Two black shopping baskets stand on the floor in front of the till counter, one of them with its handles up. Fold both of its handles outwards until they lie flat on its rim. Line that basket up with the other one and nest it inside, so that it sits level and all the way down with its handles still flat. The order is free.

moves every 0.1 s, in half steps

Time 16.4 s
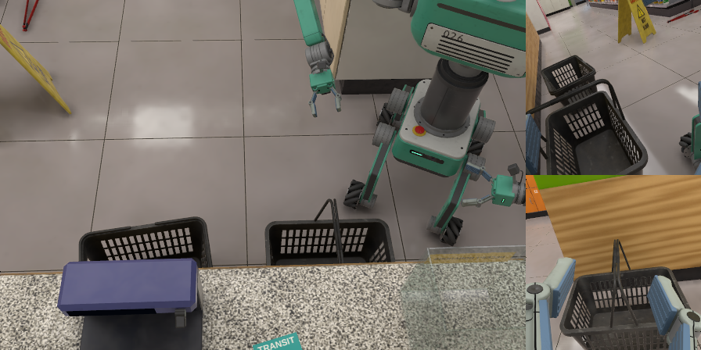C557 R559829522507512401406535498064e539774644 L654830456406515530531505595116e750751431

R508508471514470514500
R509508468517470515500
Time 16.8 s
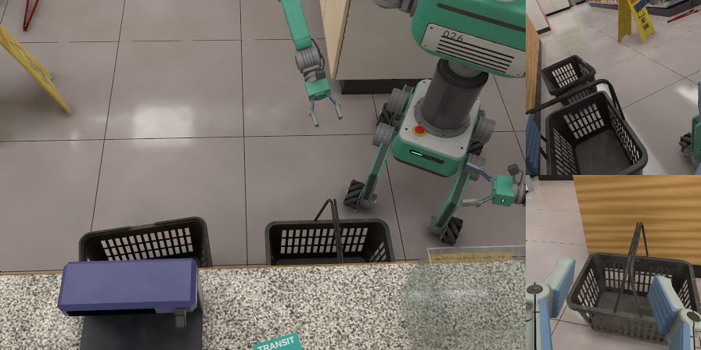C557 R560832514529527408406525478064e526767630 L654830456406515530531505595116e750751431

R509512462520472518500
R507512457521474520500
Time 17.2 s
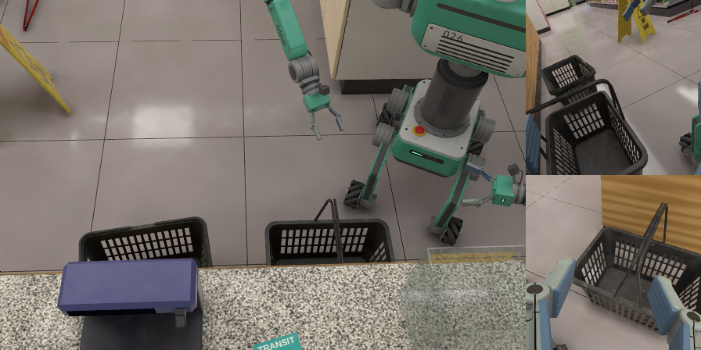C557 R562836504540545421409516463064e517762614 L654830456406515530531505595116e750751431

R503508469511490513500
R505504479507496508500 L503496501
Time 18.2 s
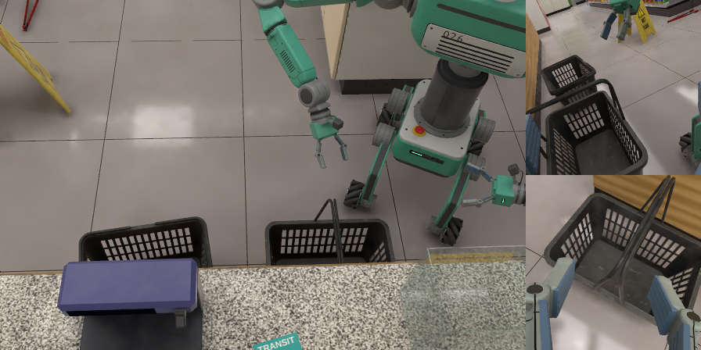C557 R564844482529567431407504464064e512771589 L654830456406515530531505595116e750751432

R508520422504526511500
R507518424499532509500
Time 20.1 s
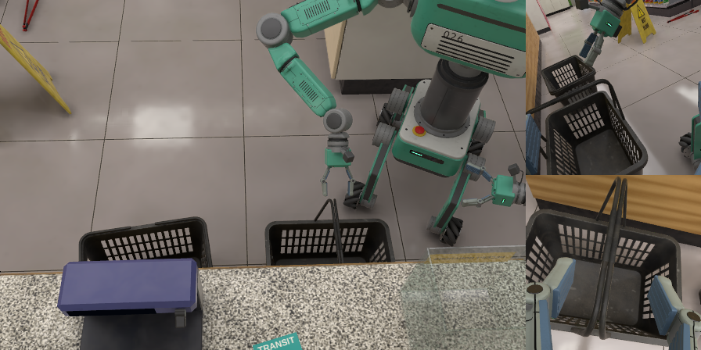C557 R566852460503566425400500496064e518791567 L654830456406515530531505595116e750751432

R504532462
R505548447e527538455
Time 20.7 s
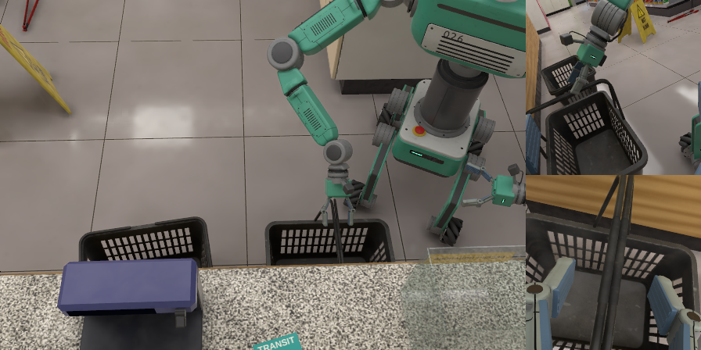C557 R567867443503566425400500496064e526800553 L654830456406515530531505595116e750751432

R502530463
R503520475
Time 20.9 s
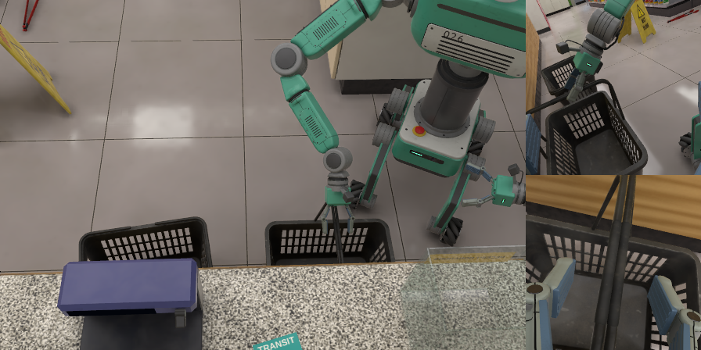C557 R567871439503566425400500496064e529802549 L654830456406515530531505595116e750751432

R502508488
hold
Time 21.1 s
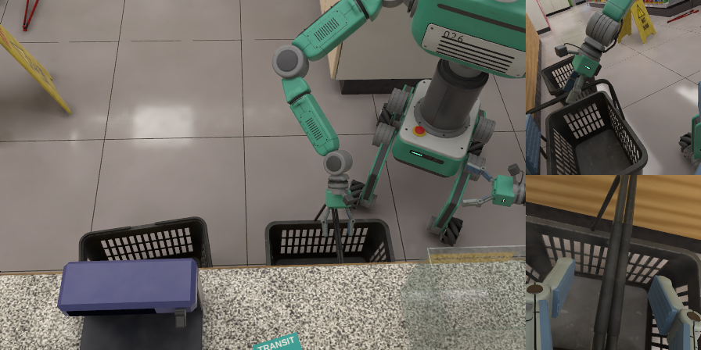C557 R568873437503566425400500496064e530803548 L654830456406515530531505595116e750751432

hold
R501496502501500502460
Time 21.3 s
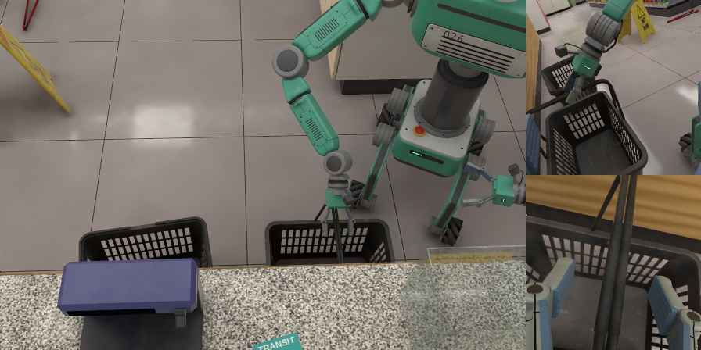C557 R568873437503566425400500496064e530803548 L654830456406515530531505595116e750751432

R500496500501500502460
R500496500500500500460
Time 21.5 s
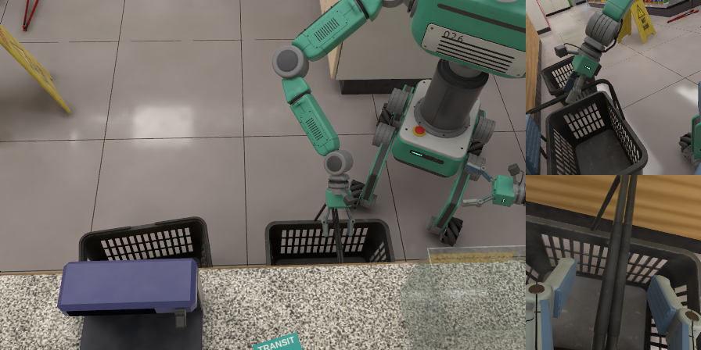C557 R568873437503566425400499496053e530803547 L655830456406515530531505595116e750751432

R501498502500500500460
R501498502500500500460
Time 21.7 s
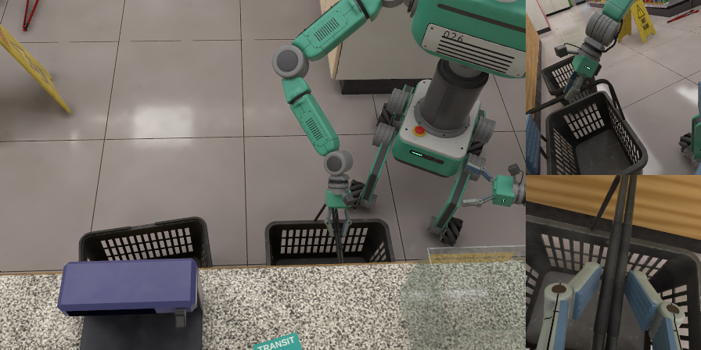C557 R568873437503566425400499496021e530803547 L655830456406515530531505595116e750751432

hold
R500496500
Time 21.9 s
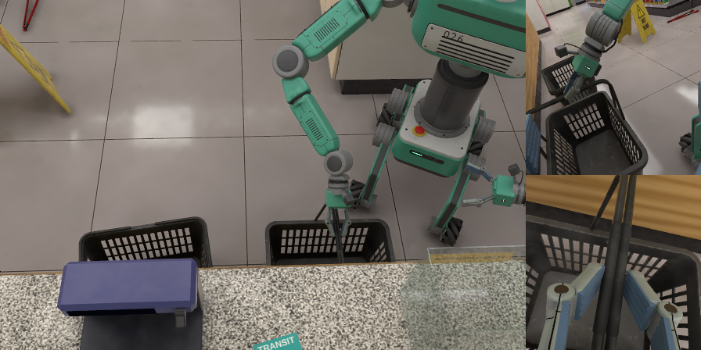C557 R568873437503566425400499496019e530803547 L655830456406515530531505595116e750751432

hold
hold
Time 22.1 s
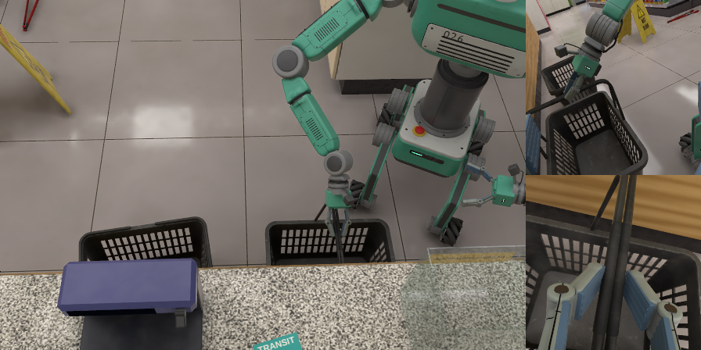C557 R568873437503566425400499496019e530803547 L655830456406515530531505595116e750751432

hold
hold
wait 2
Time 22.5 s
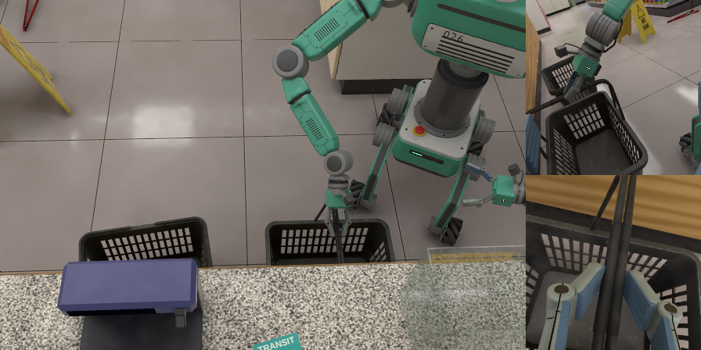C557 R568873437503566425400499496019e530803547 L654830456406515530531505595116e750751432

hold
R500484500
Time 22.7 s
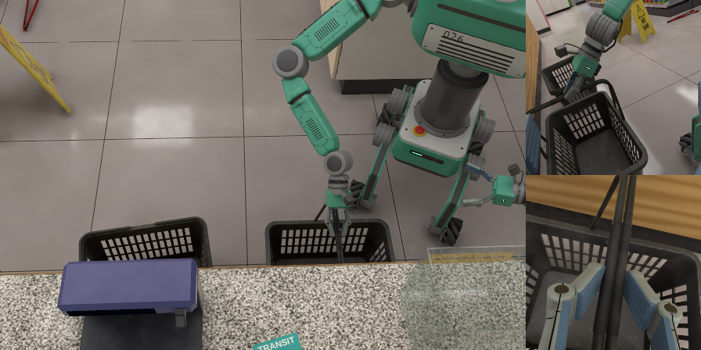C557 R568873437503566425400499496019e530803547 L654830456406515530531505595116e750751432

R500470500
R500452500497500499500
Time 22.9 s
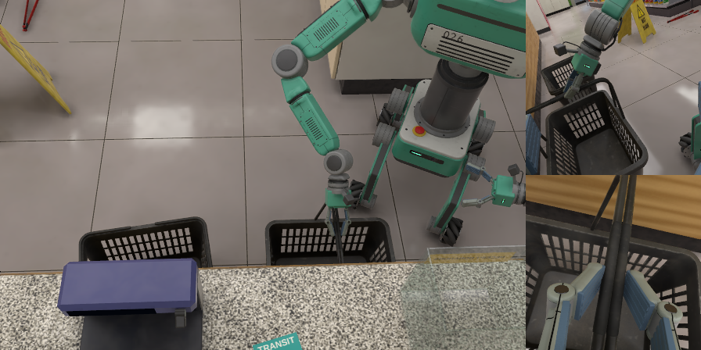C557 R567872437503567426400500496019e530802547 L654830456406515530531505595116e750751432

R499442503
R495426504497498499500
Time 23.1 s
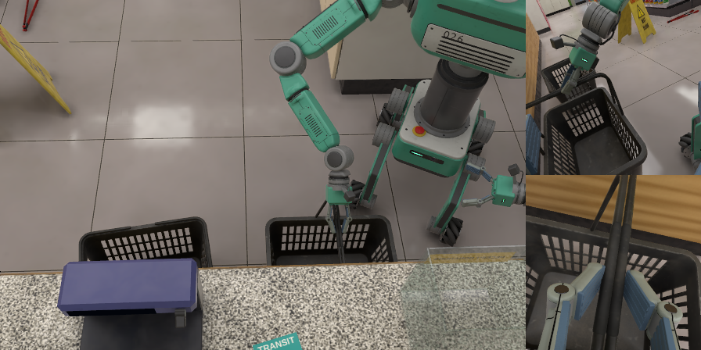C557 R567866438503566425400500496019e528799548 L654830456406515530531505595116e750750432

R493410505e473458508
R493398505498496501500e473452508
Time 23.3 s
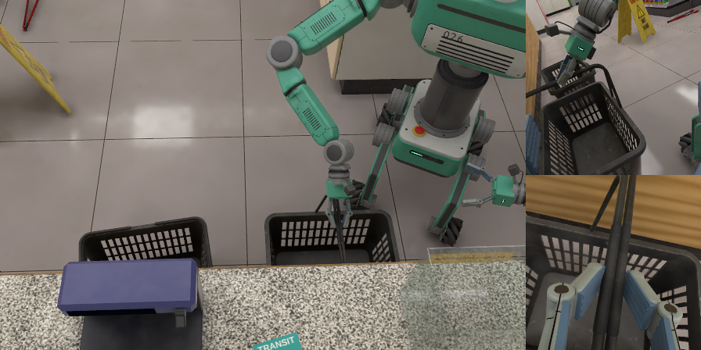C557 R566857438504566425400500495019e525794549 L654830456406515530531505595116e750751432

R491394506498496501500
R484392508497496499500
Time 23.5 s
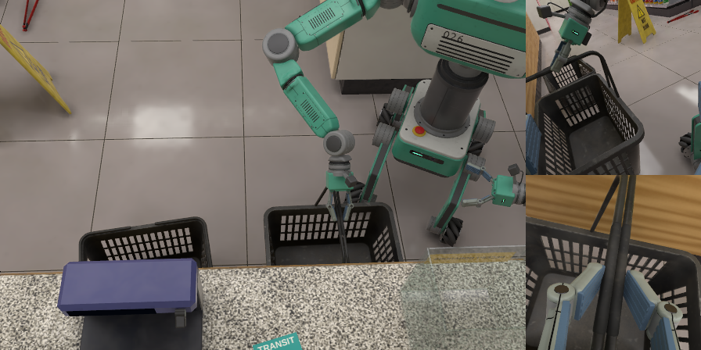C557 R566846438505566425400500494019e521788550 L654830456406515530531505595116e750750432

R477394513500496500500
R471396518500494500500
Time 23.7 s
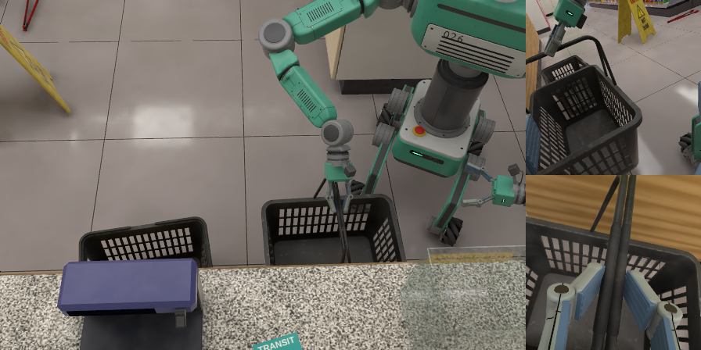C557 R563835440506566425400501492019e518781552 L654830456406515530531505595116e750751432

R461400522498492501500
R452406525498492501500e477450546
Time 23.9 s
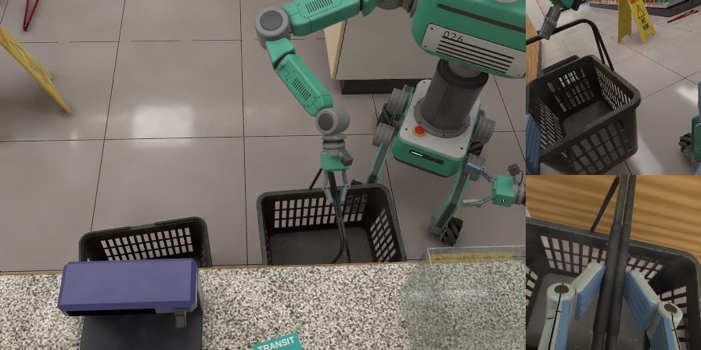C557 R559825442508566426401501489019e515774556 L654830456406515530531505595116e750751432

R448412527498492501500e480454549
R449418529498492501500
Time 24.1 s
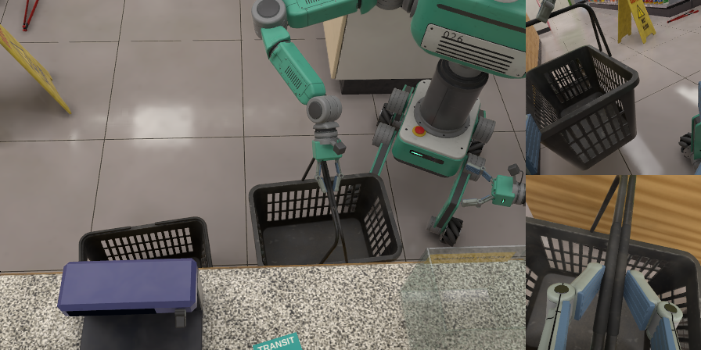C557 R555819444510566426401500487019e513769562 L654830456406515530531505595116e750751432

R452424525498494501500
R465444520
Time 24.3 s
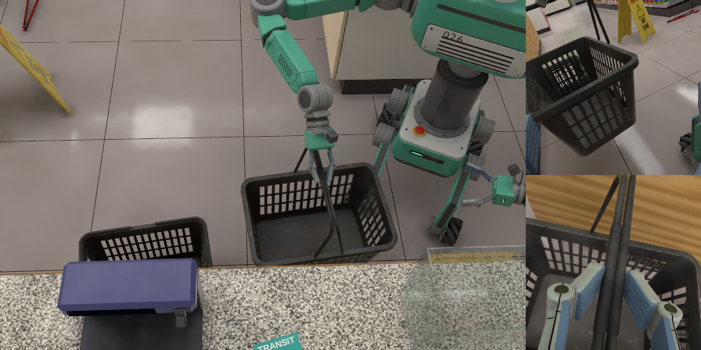C557 R548809448513566426401500483019e511764567 L654830456406515530531505595116e750751432

R479464513498498501500
R491480506
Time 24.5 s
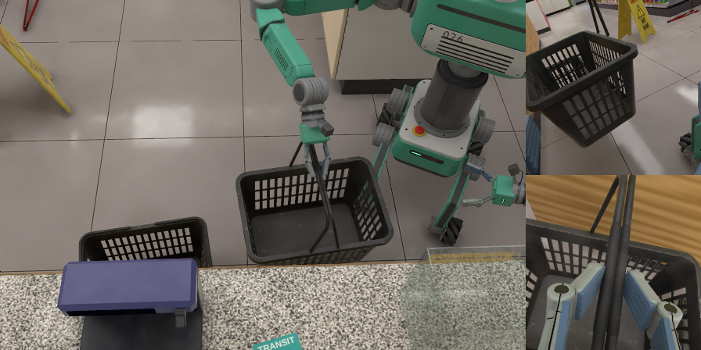C557 R546806449513566426402500482019e511762569 L654830456406515530531505595116e750751432

hold
hold
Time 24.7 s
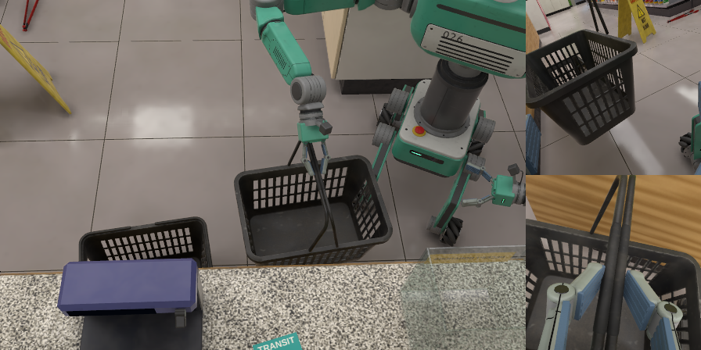C557 R545805449513566426402500482019e511762570 L654830456406515530531505595116e750751432

hold
hold
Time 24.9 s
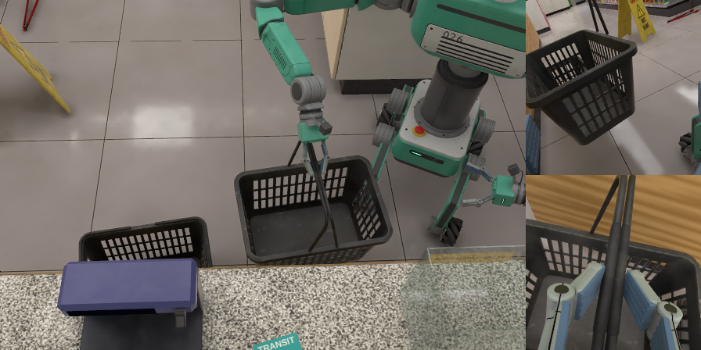C557 R545805449513566426402500482019e511762570 L654830456406515530531505595116e750751432

hold
R505492502
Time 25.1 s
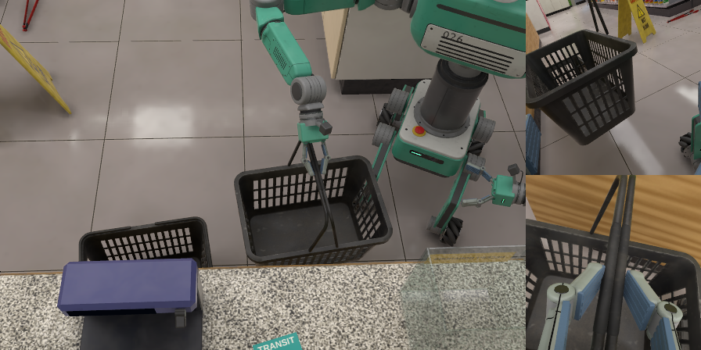C557 R545805449513566426402500482019e511762570 L654830456406515530531505595116e750751432

hold
hold
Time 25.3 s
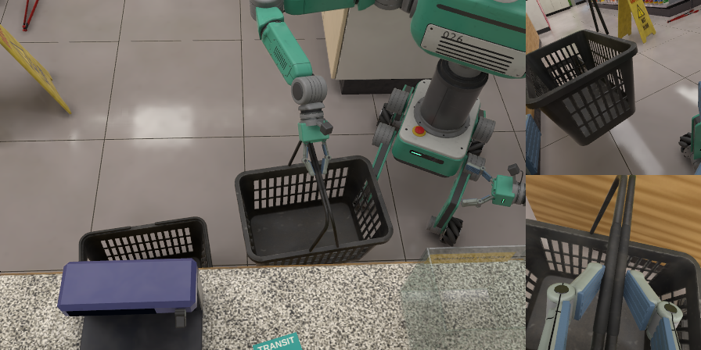C557 R545805449513566426402500482019e511762569 L654830456406515530531505595116e750751432

hold
hold
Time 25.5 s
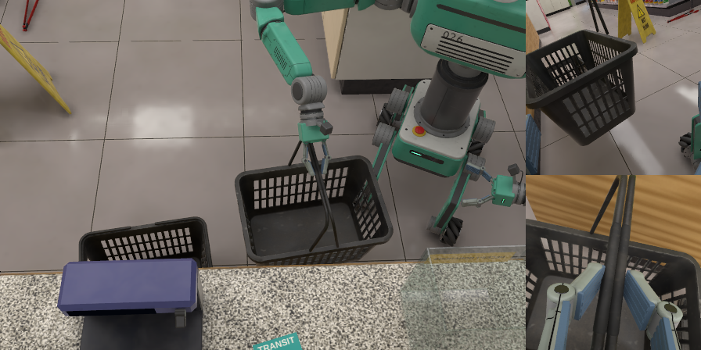C557 R545805449513566426402500482019e511762569 L654830456406515530531505595116e750751432

B502496500
B506490500
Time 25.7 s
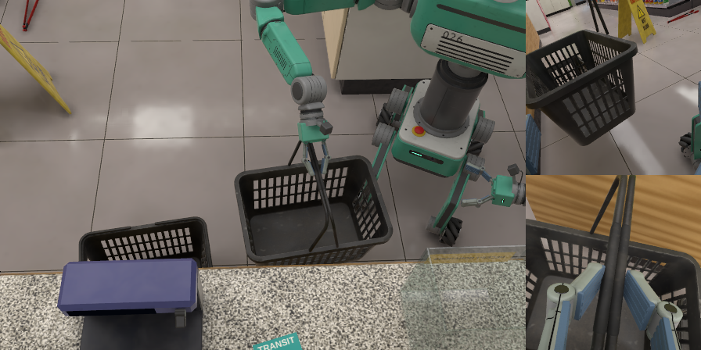C557 R545805449513566426402500482019e510762569 L654830456406515530531505595116e750751431

B511483500
B515476500
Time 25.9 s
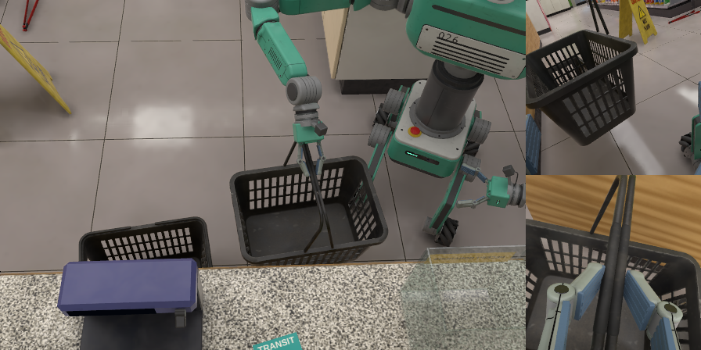C557 R540804448513566426402500482019e506762569 L649830455406515530531505595116e746751431

B519469500
B522464500
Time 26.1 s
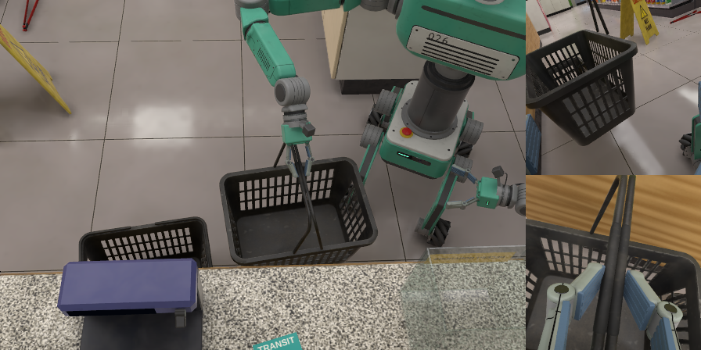C557 R532805447513566426402500482019e499762568 L641830454406515530531505595116e738751430

B526459500
B529454500
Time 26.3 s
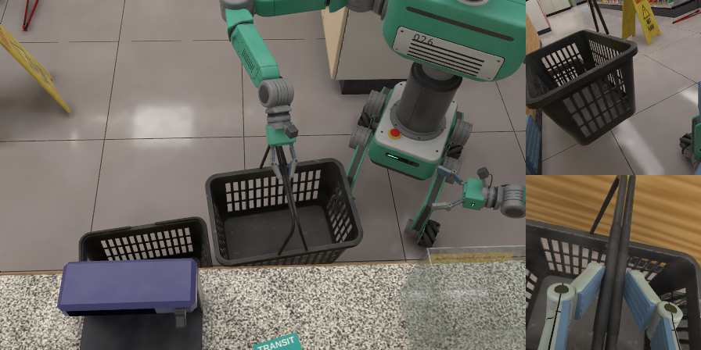C557 R521805446513566426402500482019e489762567 L629830453406515530531505595116e728751428

B531449500
B533446500
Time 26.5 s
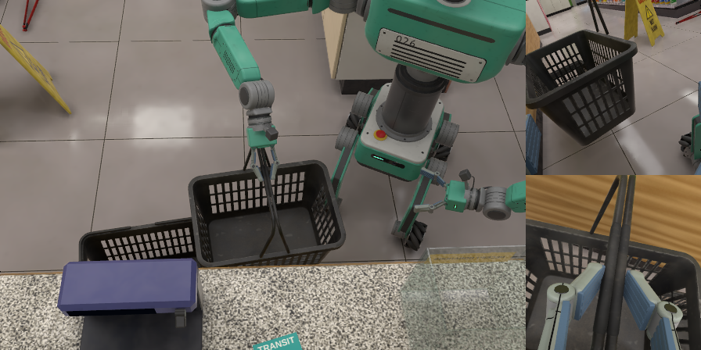C557 R507805444513566426402500482019e476762565 L616830451406515530531505595116e715751427

B536443500
B537441500
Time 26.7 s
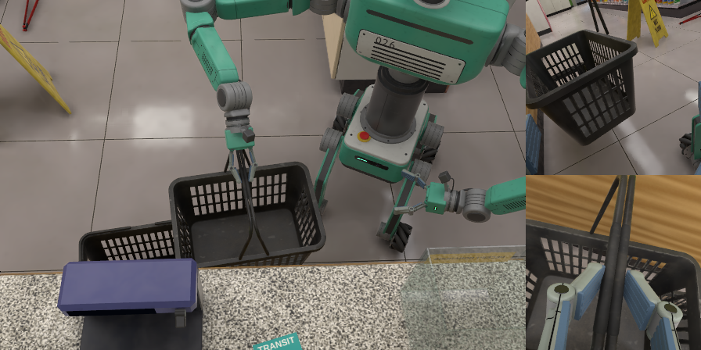C557 R493805442513566426402500482019e462762563 L602830449406515530531505595116e701751425

R501494502 B537440500
B537440500
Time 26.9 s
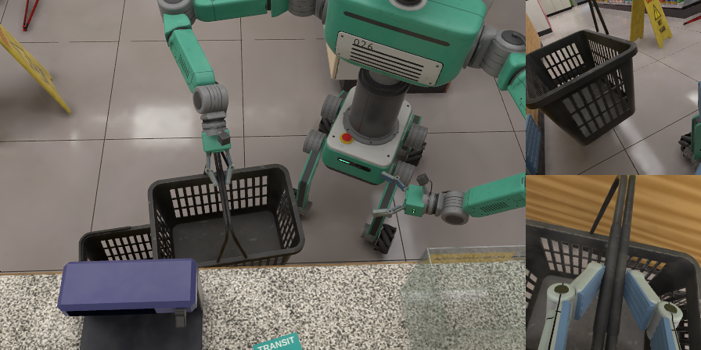C557 R477805440513566426402500482019e447762561 L586830447406515530531505595116e686751423

B538440500
B537442500
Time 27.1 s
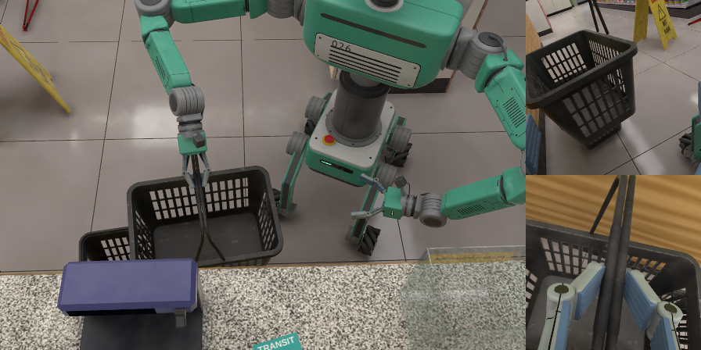C557 R462805438513566426402500482019e431762559 L571830445406515530531505595116e671751421

B535444500
B533446500
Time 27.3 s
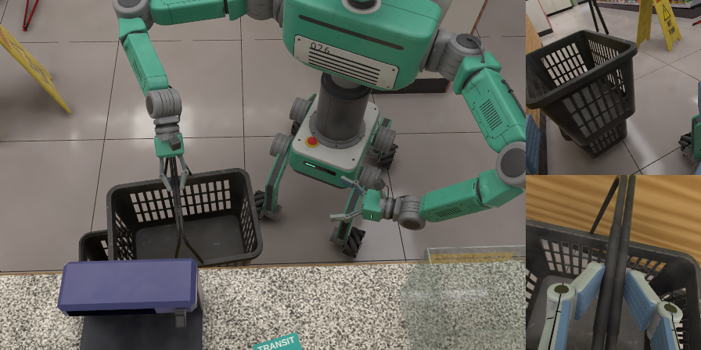C557 R448805436513566426402500482019e417762557 L557830443406515530531505595116e656751419

B531450500
B528455500
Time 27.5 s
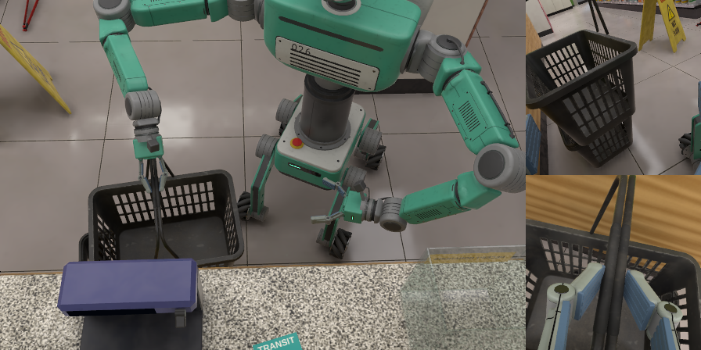C557 R438805434513566426402500482019e404762555 L547830442406515530531505595116e643751417

B525460500
B522465500
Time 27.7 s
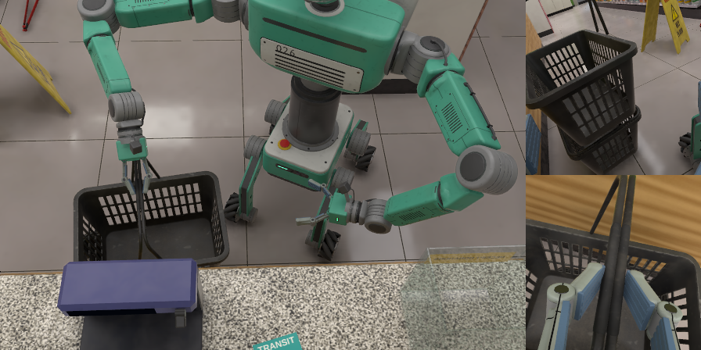C557 R426805433513566426402500482019e393762553 L535830440406515530531505595116e633751415

B518471500
B514478500
